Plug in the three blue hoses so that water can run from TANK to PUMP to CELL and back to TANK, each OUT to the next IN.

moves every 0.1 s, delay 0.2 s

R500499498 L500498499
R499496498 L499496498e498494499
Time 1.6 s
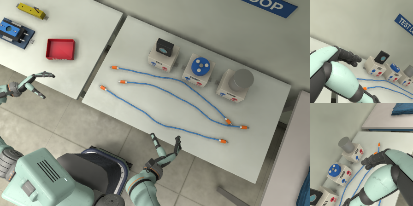C580 R506700259494540592591540489081t513490603i518589604m503590605e505703157 L382737317593521471471497404080t513510603i518411604m503411605e285775277

R499490497e494487496 L499490497e492481495
R499483495501500500500e491477492 L499482497501500500500e490468492
R498477495e490469491 L498477497e491462491
R499473496501500499500e488465492 L499474497e492459492
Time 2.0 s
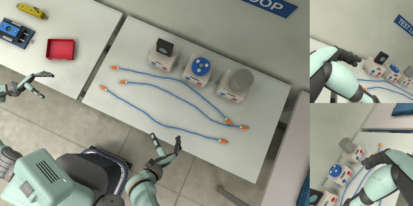C580 R506697259494540592591540489081t513490603i518589604m503590605e504701156 L382734317593521471471497404080t513510603i518411604m503411605e284771276

R500473497e488465494 L499472498e493459494
R501477499e490467495 L500476500500500500500e495465495
R500478500e491469496 L500478501e497469495
R500480499e493471497 L500480500e498472496
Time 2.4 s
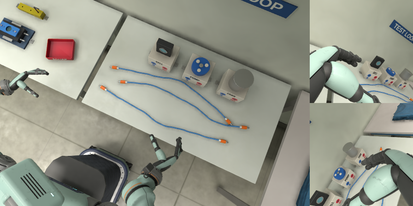C580 R506685257494539592591540489081t513490603i518589604m503590605e499686152 L382722316593521471470498405080t513510603i518411604m503411605e280753273

R500481499e493472497 L500481499e498473496
R500480499e493472498 L500480499e498473496
R500480499e493472498 L500480499e499474497
R501481499e493472498 L500480499e499474497
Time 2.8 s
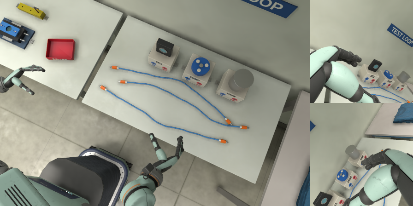C580 R506676258494539592591540489081t513490603i518589604m503590605e495673150 L382714316593521470470498405080t513510603i518411604m503411605e279739271

R501480499e493472499 L500480499e499474497
R501480499e492472499 L500480500e499474497
R500481500e492472500 L500481500e499475498
R500482500499500501500e493473501 L500482500e499476498
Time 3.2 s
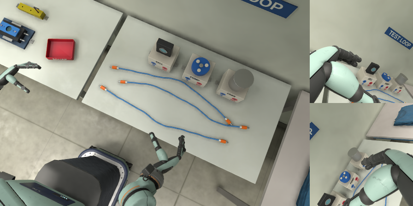C580 R506668258494539592591540489081t513490603i518589604m503590605e492660149 L382705316593521470470498405080t513510603i518411604m503411605e278728269

R501486500e494474501 L500486500e500478497
R501492500e496480500 L500491500e500484497
R501497500e497490501 L500497500499500500500e500492499
Re499498501 Le500497500
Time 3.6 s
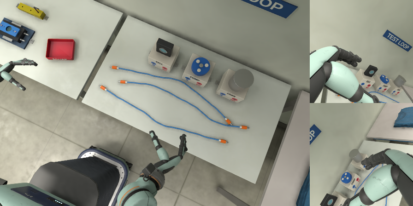C580 R506661259494540592591540489081t513490603i518589604m503590605e488648148 L382698317593521470470498405080t513510603i518411604m503411605e278717268

hold
hold
hold
B500499500
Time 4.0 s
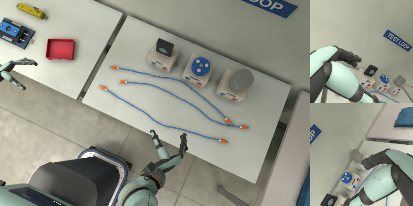C580 R507662259493540591591540489081t513490603i518589604m503590605e488646149 L382699317593520470470497405080t513510603i518411604m503411605e278715268

B503494500
B507485500
B511475500
B514466499
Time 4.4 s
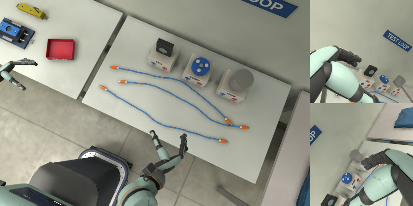C580 R507661259494540592591540489081t513490603i518589604m503590605e489646148 L383699317593520470470497405080t513510603i518411604m503411605e279715268

B517458499
B520451499
B523447499
B525443499
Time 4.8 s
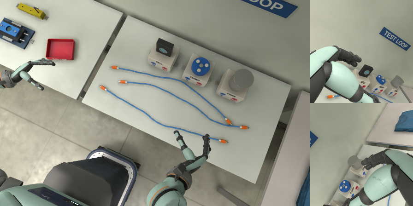C580 R526661258494540592591541489081t513490603i518589604m503590605e505646148 L402699316593520470470497405080t513510603i518411604m503411605e295714268

B526440500
B526440500
B525440499
B524442499
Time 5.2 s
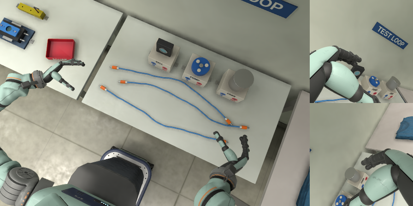C580 R554661257494540592591540488081t513490603i518589604m503590605e532646147 L430699316593520470470497405080t513510603i518411604m503411605e322715267

B523447499
B520452499
B517458499
B515466500
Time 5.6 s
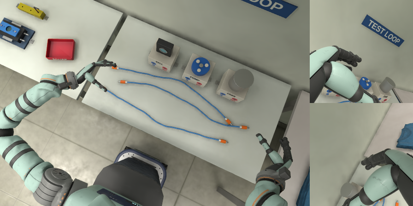C580 R583662255494540592591541488081t513490603i518589604m503590605e560646145 L459698314593521470470497405080t513510603i518411604m503411605e350715266

B511475500
B507484500
hold
hold
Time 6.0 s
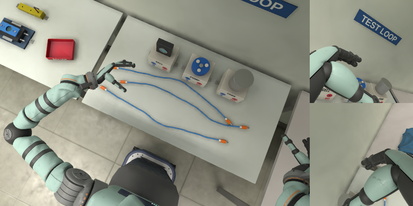C580 R598662255494540592591541488081t513490603i518589604m503590605e576646144 L474699314593521469469497405080t513510603i518411604m503411605e367715265

hold
hold
hold
hold
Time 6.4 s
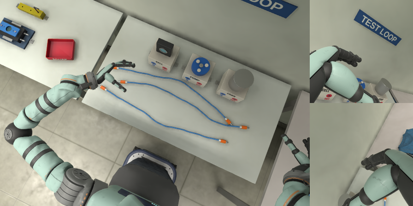C580 R597661255494540592591540488081t513490603i518589604m503590605e578646144 L473699314593520470469497405080t513510603i518411604m503411605e369715265

hold
hold
hold
hold
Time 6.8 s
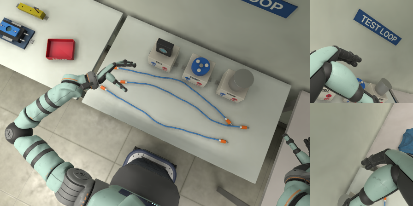C580 R598661255494540592591541488081t513490603i518589604m503590605e578646145 L474699314593521470469497405080t513510603i518411604m503411605e369715265

hold
Li499500500m500504500
Li498500500m500524497
Li496500500m501545480
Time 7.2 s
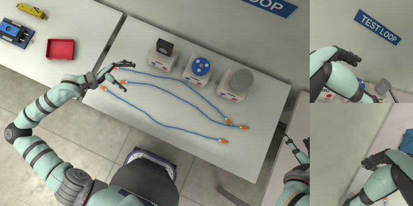C580 R597661255494540592591540488081t513490603i518589604m503590605e578646145 L474699314593520470469497405080t513510603i518411604m503411605e369715265

Li496500500m501545466
Lm501528462
Lm501510476
hold
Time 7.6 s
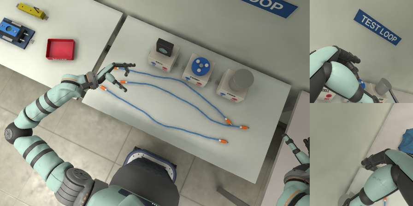C580 R598661255494540592591540488081t513490603i518589604m503590605e578646145 L474699314593520470469497405063t513510603i514411604m504458580e369715265

Lm500501496
Lm500500498
Ri499500500m500496500
Ri498500500m500476497
Ri496500500m501455480
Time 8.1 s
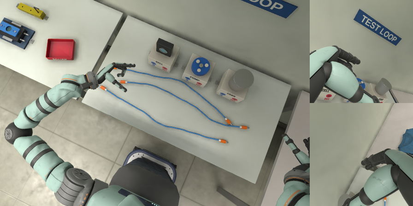C580 R598661255494540592591540488081t513490603i518589604m503590605e578646145 L474699314593520470469497405060t513511603i513412604m505463563e369715265

Ri496500500m501455466
Rm501472462
Rm501490476
hold
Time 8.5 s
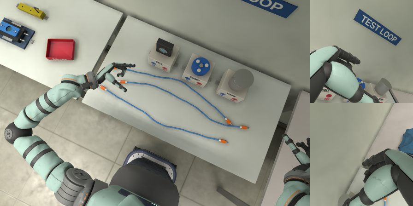C580 R598661255494540592591540488063t513490603i514589604m504542580e578646145 L474699314593520470469497405060t513511603i513412604m505463562e369715265

Rm500499496
hold
R499499499501499501500m500500499
R498498501503497503500
R497497503506495505500e508507498
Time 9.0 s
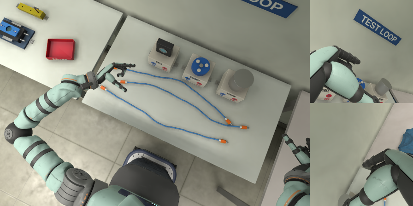C580 R598661255494540592591540488060t513489603i513588604m505536563e578646145 L474699314593520470469497405060t513511603i513412604m505463562e369715265

R495495506510492508500e511510496
R492492508514488512500e517516495
R490488508518486515500e521523495
R489483508522484518500e525529496
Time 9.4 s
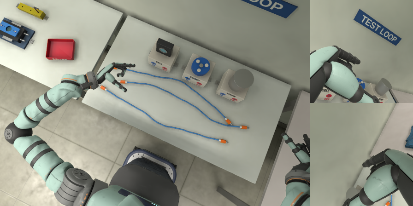C580 R596660257484530594588548499060t513489603i513588604m505537563e582649143 L474698314593520470469497405060t513511603i513412604m505463562e369715265

R489477506527483522500e528534498
R491470503531483525500e529539501
R495464498535483528500e529544505
R502460492538484531500e529549510
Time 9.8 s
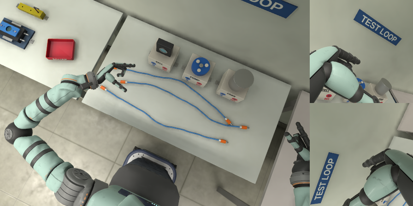C580 R590652261459490591568563537060t513489603i513588604m505537563e592661142 L474698314593520470469497405060t513511603i513412604m505463562e369715265

R512461486540486535500
R524466481541488539500e524556523
R536476479541491542500e521561531
R546491481538494545500e515560537
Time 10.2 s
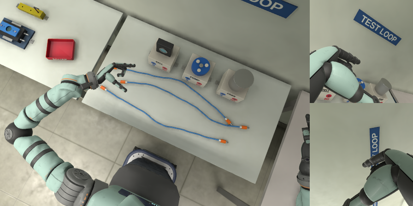C580 R591633257461427556525550583060t513489603i513588604m505537563e604681146 L474698314593521470469497405060t513511603i513412604m505463562e369715265

R550508486534497547500e508558543
R549527495529499549500e501555550
R540541505523501550500e494548554
R528557516516501549500e487545557
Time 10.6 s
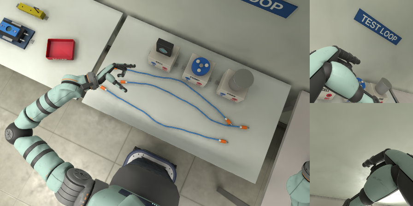C580 R613628248519402501498501600060t513489603i513588604m505537563e611706161 L474699314593521470470497405060t513511603i513412604m505463562e369715265

R512564525509501547500e481540558
R494567532502501544500e475533558
R478570538495498541500e470528555
R463579546490493540500e466525549
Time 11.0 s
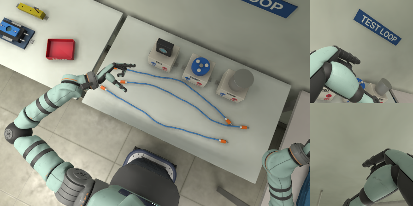C580 R628653253579443478510477597060t513489603i513588604m505537563e606725184 L474698314593521470470497405060t513511603i513412604m505463562e369715265

R453592553488488540500e468523537
R452600550488486538500e475520521
R458602537489488537500e484517506
R466597522491492534500e491514497
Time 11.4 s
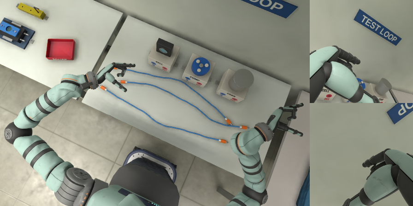C580 R614692275600498491509496600060t513489603i513588604m505537563e593737205 L474699314593520470469497405060t513511603i513412604m505463562e369715265

R473585509493497530500e496512493
R480569500494500525500e499509492
R485551496495502520500e500506493
R490534496497502514500e500504495
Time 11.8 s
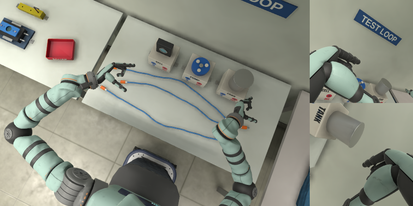C580 R597736288589545500495510599060t513489603i513588604m505537563e588744205 L474699314593520470469497405060t513511603i513412604m505463562e369715265

R495518497498501507500e500502497
R499506497e501500499
R500499498500500501500
hold
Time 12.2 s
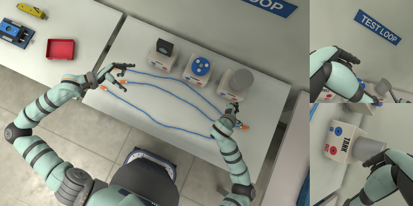C580 R592753287578563495495514599060t513489603i513588604m505537563e587746203 L474699314593520470469497405060t513511603i513412604m505463562e369715265

hold
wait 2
R501498498
R501497497
hold
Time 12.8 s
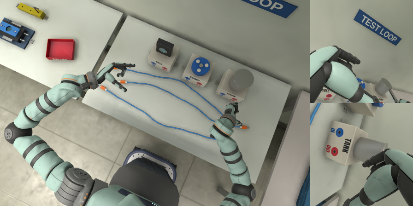C580 R592754287577563495495514599060t513489603i513588604m505537563e587746203 L474699314593520470469497405060t513511603i513412604m505463562e369715265

hold
R501500499500502500500t500502501i500498501 L499501501501500503500t500498501i500502501
R501501499500503500500t500507501i500492501 L498504503502500507500t500493501i500508501
R500503499500505500500t500512501i500488501 L496509506502501512500t500488501i500512501
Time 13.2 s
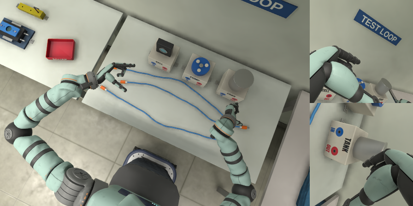C580 R592753286577563495494514599060t513489603i513588604m505537563e588746203 L474699314593520470469497405060t513511603i513412604m505463562e369715265

R499505500500507500500t500512501i500488500 L494512509503501516500t500488501i500512500
R500505500500508500500i500489500 L494514511504501517500i500511500
R500505499501507500500t500506499i500489500 L494514511504501518500t500494499i500511500
R501506499501507500500t500503498i500488500 L493514510504500519500t500497498i500512500
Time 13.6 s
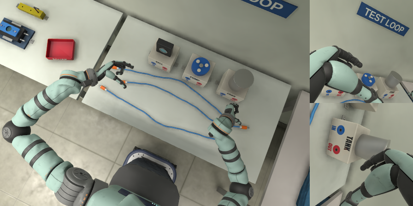C580 R592755286577563489502514599044t513499605i513576606m505537563e585747205 L472703317588537469469495405044t513501605i513424606m505463562e369710267

R500506499500508500500t500507499i500494500 L494515510504500519500t500493499i500506500
R500506499500508500500t500510500i500495500 L494516510504501518500t500490500i500505500
R500506500500508500500t500511500 L494516511504501518500t500489500
R501506500500508500500t500502500i500494499 L495517511504501518500t500498500i500506499
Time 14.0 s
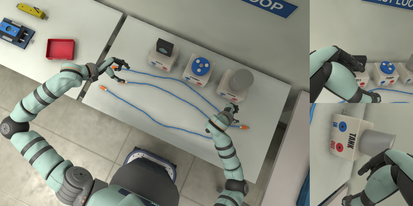C580 R592758286575564480514514598030t513507605i513563606m505537563e581749207 L469712323574561471470492405030t513493605i513437606m505463562e372704270

R501507499500508500500t500511498i501485496m500500498 L495517511504501518500t500489498i501515496m500500498
R501507499500508500500t500503500i499500500m500500499 L495518510504501519500t500497500i499500500m500501500
R501507499500508500500t500507499i500496499 L495518510504501519500t500493499i500504499m500501500
R500507500500507500500t500499501i499508502m500500501 L495519510504501518500t500501501i499492502m500500501
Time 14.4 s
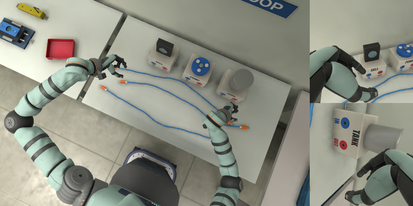C580 R592762286571564471526514595018t513516604i513556604m505537562e577751210 L465721329554580474470490405018t513484604i513444604m505463562e376702275

R500506500500507500500 L495520510505500518500
R500507499501508500500 L496521510505500518500
R501507499501508499500i500502500 L495521511504501518500i500498500
R501507499500508500500 L495521510504501518500
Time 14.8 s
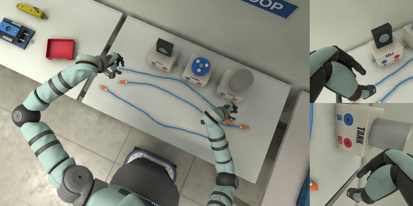C580 R592766287568564463537515592016t513519605i513558605m505537562e572752213 L462731334528594480472488405015t513481605i513442605m505464562e382703280

R501508499500508500500 L496522510504501518500
R500508500500507500500 L496524511504501518500
R501508500500507500500 L495525511504501518500
R501509499500508500500 L495525510504501518500
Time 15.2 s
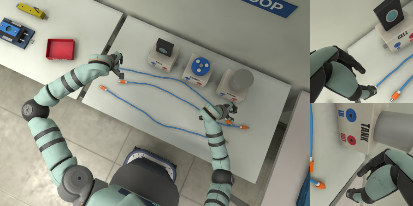C580 R592770286562563454549514586018t513518605i513560605m505537562e568752216 L459742340502599485474486404017t513482605i513440605m505464562e389705285

R501508499500508500500 L495525510505501518500
R500508499501507500500 L495527511505501518500
R501509499501507500500 L495528511504501518500
R501510499500508500500 L495528510504501518500
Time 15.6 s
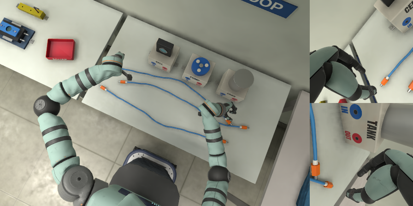C580 R592774287557563447559514580018t513518605i513560605m505537562e564752219 L456754345474596491477485404017t513482605i513440605m505464562e397710288

R501510499500508500500 L495529510504501518500
R501509499500508500500 L495531511504501518500
R500510499500507500500 L495532511504501518500
R500511499501507500500 L494533511504501518500
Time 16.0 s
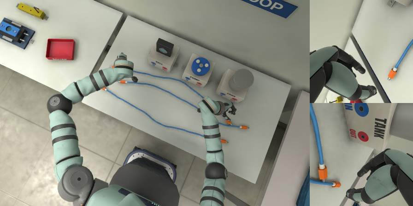C580 R592779287550563441568514572018t513518605i513560605m505537562e561750222 L452767351448586497480485403017t513482605i513440605m505464562e407717291

R501510499501507500500 L494532510504501517500
R501507498500506500500 L496525507504501513500
R500504498500504500500 L498516504503501508500
L498507501501501504500
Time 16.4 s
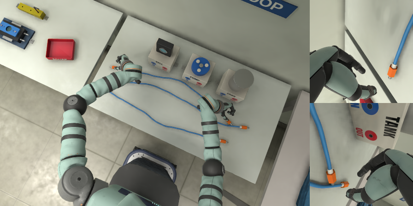C580 R592784287543563436576514564018t513518605i513560605m505537562e558748226 L449781357427568502483485403017t513482605i513440605m505464562e419725291

hold
hold
hold
hold
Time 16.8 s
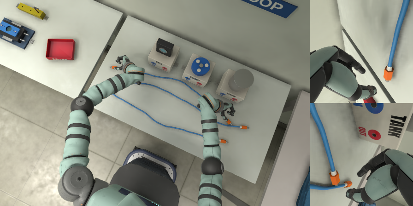C580 R592786287541563434578514561018t513518605i513560605m505537562e557746227 L448786359422562505483486403017t513482605i513440605m505464562e423728291

hold
L501498498
L501497497
hold
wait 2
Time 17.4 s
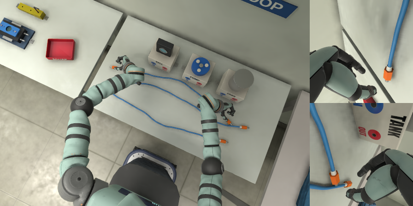C580 R592786287541563434578514561018t513518605i513560605m505537562e557746227 L448786358422562505483486403017t513482605i513440605m505464562e423728291

R501504496 L497504499
R503511494500499500500 L495510500500501500500
R504516492 L493516500500502500500
R503519492500498501500e506503495 L493520499501502500500
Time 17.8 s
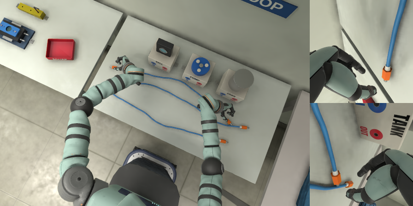C580 R593788286541563434578514561018t513518605i513560605m505537562e557747227 L447788359422562505483486403017t513482605i513440605m505464562e423729291

R502517494 L495519499
R502514496501500500500 L498514499500501499500
R501510497 L499509498
R500505498 L500506498
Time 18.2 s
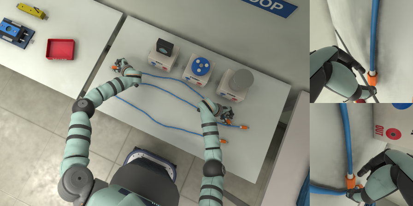C580 R594796284542563435577514563018t513518605i513560605m505537562e559749224 L445796359422562507480486403017t513482605i513440605m505464562e423732289

hold
R500502498
hold
Li501501500
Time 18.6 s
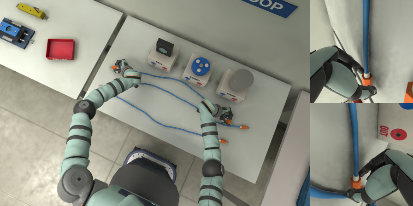C580 R594798284542564435577513563018t513518605i512561605m505537562e558748225 L445798359422563508480487403017t513482605i512439605m505464562e424734289

Rt500505499i501497500 Lt500495499i501503500
Rt500507499i501495500 Lt500493499i501505500
Rt500506500 Lt500494500
Ri501495500 Li501505500
Rt500503500i501494500 Lt500497500i501506500
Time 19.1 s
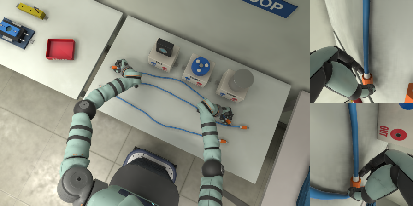C580 R594798284542563435577512563013t513523604i512560605m505537562e558748225 L445798359422562508480487403012t513477604i512441605m505464562e425734289

Rt500504500i501494500 Lt500496500i501506500
Rt500504500i501493500 Lt500495500i501507500
Rt500504500i501492499 Li501509499
Rt500504500i501491499 Lt500495500i501510499
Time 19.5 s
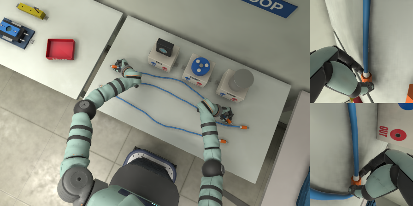C580 R594798284543563435577512563008t513527605i512559606m505537562e558748225 L445798359422562508480487403008t513473605i512442606m505464562e425734289

Rt500505500i502490499 Lt500500499i501510499
Rt500501500i501494499 Lt501493498i502510497
Rt501508497i502488496m500500499 Lt501486495i503517494m500500497
Rt501515494i503482494m500500497 Lt502480492i504521491
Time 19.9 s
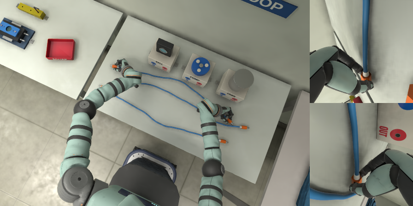C580 R594798284543563436577512563005t513529605i512556607m505537562e558748225 L445798359422562508480487403005t513472605i512445607m505464562e425734289

Rt502519492i504478492
R500501498m500500497 L499501498m500500497
R499496498499499501500m500500497 L499496498499501500500
R499488498499498501500 L499489498m500500497
